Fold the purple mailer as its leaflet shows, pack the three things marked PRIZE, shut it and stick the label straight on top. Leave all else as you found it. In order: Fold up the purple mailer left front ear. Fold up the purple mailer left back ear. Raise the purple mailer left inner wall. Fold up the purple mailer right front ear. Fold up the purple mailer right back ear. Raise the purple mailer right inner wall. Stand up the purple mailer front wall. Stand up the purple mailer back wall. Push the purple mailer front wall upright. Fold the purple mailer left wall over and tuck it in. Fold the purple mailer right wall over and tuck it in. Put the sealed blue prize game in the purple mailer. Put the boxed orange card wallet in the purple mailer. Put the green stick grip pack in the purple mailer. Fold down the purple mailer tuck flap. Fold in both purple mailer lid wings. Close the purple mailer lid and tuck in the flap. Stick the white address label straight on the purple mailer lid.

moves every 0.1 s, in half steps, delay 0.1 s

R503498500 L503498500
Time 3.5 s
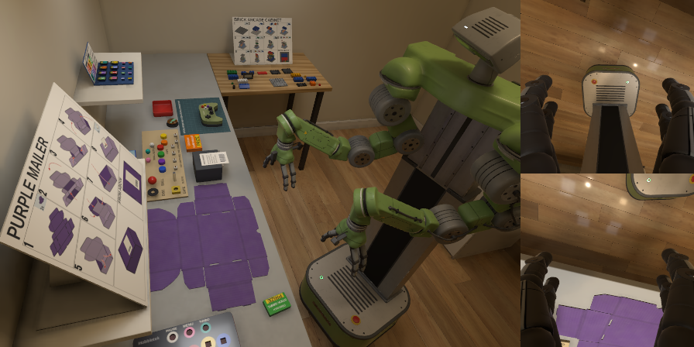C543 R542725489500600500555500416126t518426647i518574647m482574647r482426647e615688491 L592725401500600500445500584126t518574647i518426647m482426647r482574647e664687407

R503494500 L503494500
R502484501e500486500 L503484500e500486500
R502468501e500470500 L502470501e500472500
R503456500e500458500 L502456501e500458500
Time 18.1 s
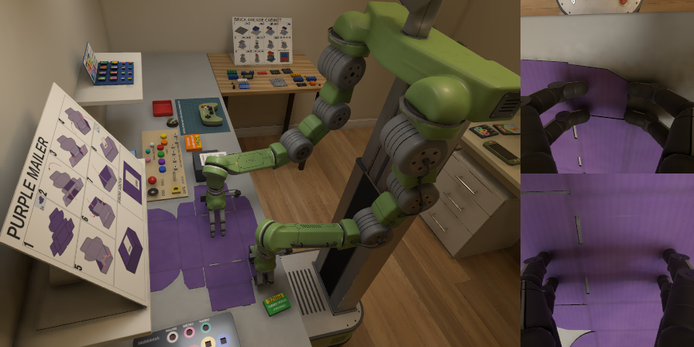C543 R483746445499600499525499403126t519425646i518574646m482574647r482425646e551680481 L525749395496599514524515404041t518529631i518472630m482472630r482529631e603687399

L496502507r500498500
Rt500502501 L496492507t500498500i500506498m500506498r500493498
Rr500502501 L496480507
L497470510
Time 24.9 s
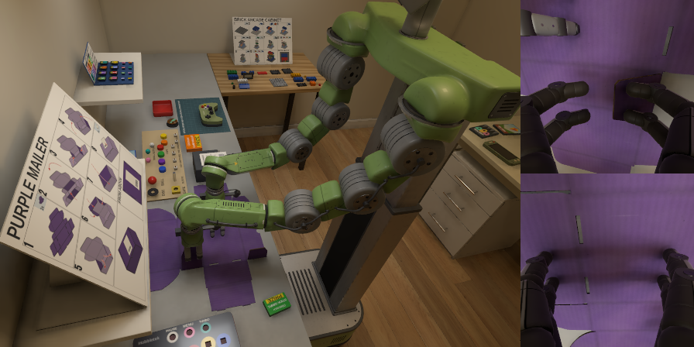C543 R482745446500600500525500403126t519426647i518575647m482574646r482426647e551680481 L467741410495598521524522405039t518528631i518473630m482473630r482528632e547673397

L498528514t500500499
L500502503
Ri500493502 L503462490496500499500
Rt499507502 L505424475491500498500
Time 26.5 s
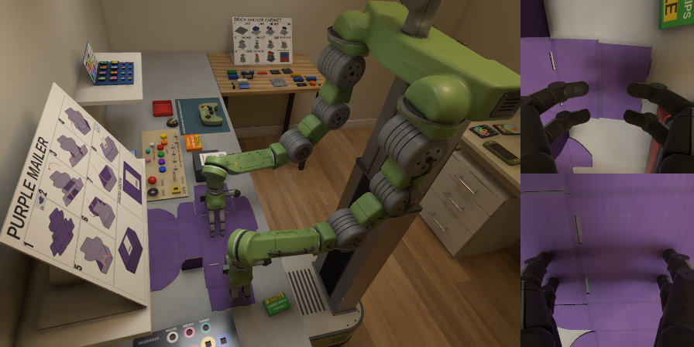C543 R483746445499600499525499403126t518426646i518574646m482574647r482426646e551680481 L508736374495599516524517404040t518528631i518473630m482473630r482528631e581682392

L536548473498518499500
Ri500493503m500496501 L526550485498520499500
Ri500493503 L512532495498512499500
hold
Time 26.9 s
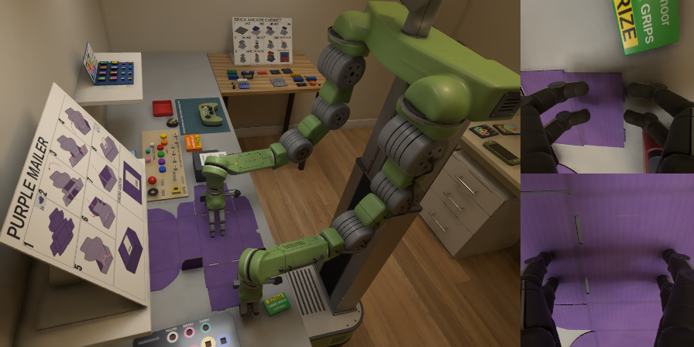C543 R483746445499600499525499403126t518426646i518574646m482574647r482426646e551681481 L516746369497599516512516402040t518528631i518473630m482473630r482528631e586684392

hold
Rr500505502
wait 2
L497502500
Rm500497502 L496502499
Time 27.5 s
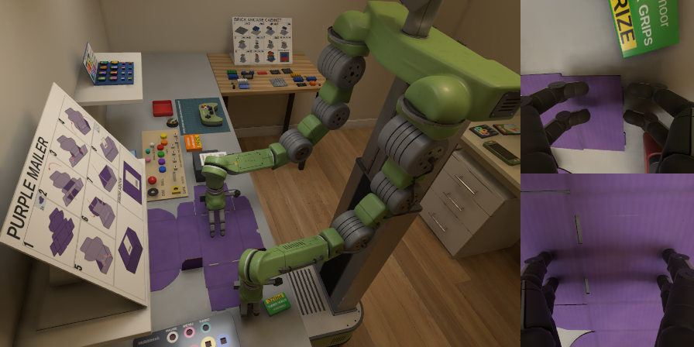C543 R483746445500600499525499403126t519426646i518574646m482574646r482426646e551680481 L516746369498599516512516402040t518528631i518473630m482473630r482528631e586685392

hold
hold
Rt499508503
hold
L499504502500502500500
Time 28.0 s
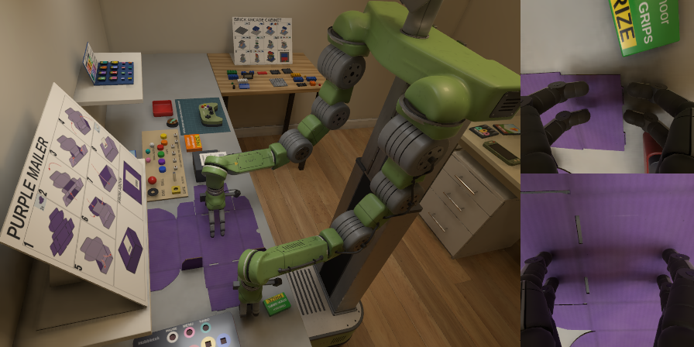C543 R483746445499600499525499403126t518426647i518574646m482574647r482426646e551680481 L515746369498599516512516402040t518528631i518473630m482473630r482528631e586685392

Rr500505503 L499510502501502498500
Rm500496501 L499514502
L499514502498502499500
Rr500505502 L499510504
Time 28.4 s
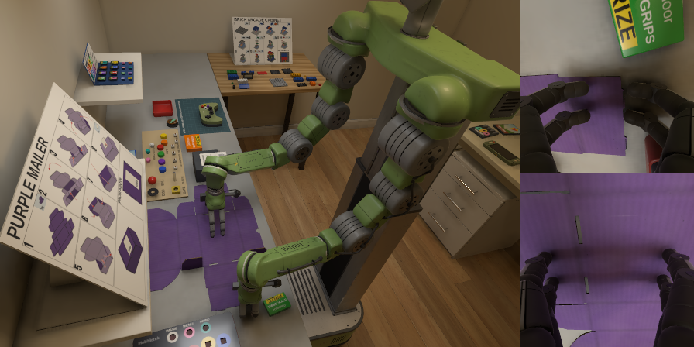C543 R483745445499600499524499403126t518426647i518574647m482574647r482426647e551681481 L515748369499599516511516402040t518528631i518473630m482473630r482528631e586685392

Ri500494503m500497501 L498506509
L497504510
Rt500507503r500505501 L497504513
L498504512
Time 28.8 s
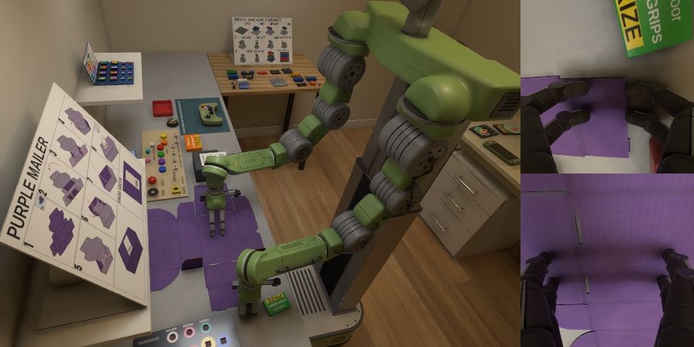C543 R483745445499600499525499403126t518426647i518574647m482574647r482426647e551680481 L515749371499599515511515402040t518528630i518473630m482473630r482530630e586685392

L498504509r500496500
L498502506500500506500r500495500
Rt500507502 L499494507497502519500t500498500r500494500
L496488507498494521500r500493500
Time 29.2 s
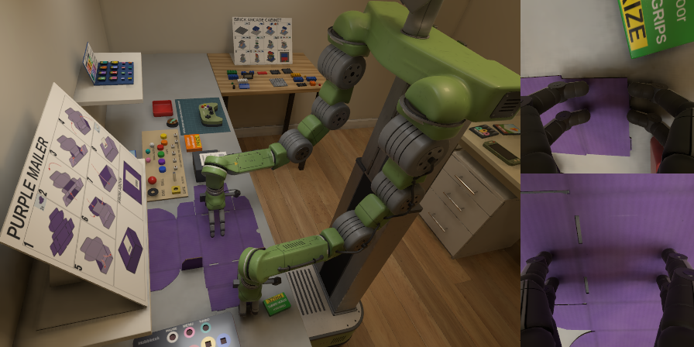C543 R482745445500600499525499403126t519426647i518573647m482573647r482426647e551680481 L515749371495599514510515402041t519529631i518473630m482473630r482532631e587685393

Rt500506502 L492484509500480513500r500492499
Ri500494502m500498501r500504502 L488480508502474504500r500491498
L489476507504476501500t500496499r500490497
L491470508504482498500
